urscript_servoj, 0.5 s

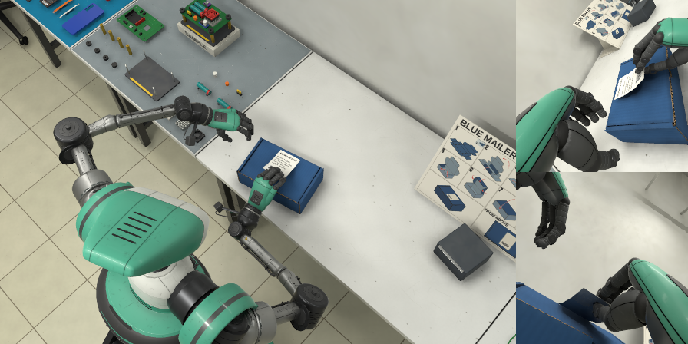R joints 56 19 -94 100 -60 -79 104, 521 82 113, 91 18 -36, 36 6 93, 0, tips 14 41 123, 19 51 125, 4 52 125, -12 46 120, -28 49 110. L joints 80 79 -77 112 101 -36 -26, 522 239 148, 22 -15 -96, -64 72 -26, 50, tips 15 -14 124, 21 -79 125, 4 -79 125, -12 -80 122, -27 -82 109. Torso joints 234. Base. Camera -60 -575 1699, 30 38 -87, 70 -71 -7
servoj([0.9859, 0.3377, -1.6486, 1.7386, -1.0536, -1.3709, 1.8178]) # right
rq_move(255) # right
set_thumb([0.014, 0.041, 0.123]) # right
set_index([0.019, 0.051, 0.125]) # right
set_middle([0.004, 0.052, 0.125]) # right
set_ring([-0.012, 0.046, 0.120]) # right
set_little([-0.028, 0.049, 0.110]) # right
servoj([1.3928, 1.3807, -1.3480, 1.9467, 1.7707, -0.6355, -0.4459]) # left
rq_move(123) # left
set_thumb([0.015, -0.014, 0.124]) # left
set_index([0.021, -0.079, 0.125]) # left
set_middle([0.004, -0.079, 0.125]) # left
set_ring([-0.012, -0.080, 0.122]) # left
set_little([-0.027, -0.082, 0.109]) # left
set_torso([0.234])
set_base([0.000, 0.000, 0.0000])

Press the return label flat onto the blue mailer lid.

servoj([0.9982, 0.3627, -1.5854, 1.8450, -0.7792, -1.3332, 1.6554]) # right
set_thumb([0.017, 0.057, 0.116]) # right
set_index([0.019, 0.038, 0.120]) # right
set_middle([0.004, 0.047, 0.122]) # right
set_ring([-0.012, 0.045, 0.120]) # right
servoj([1.3923, 1.3814, -1.3478, 1.9469, 1.7723, -0.6339, -0.4477]) # left
rq_move(122) # left
set_base([0.000, 0.000, -0.0004])
